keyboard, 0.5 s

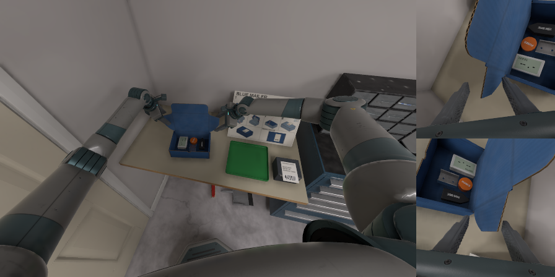R 53 650 656, -48 80 36, 5 -38 92, 72. L -251 616 673, 18 88 44, 42 34 -84, 72. Base. Head -12 50. Camera 794, 0 77 64, 100 0 0

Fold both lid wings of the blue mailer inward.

R> a1 f3 s26 x72 L> d1 f10 s51 x72
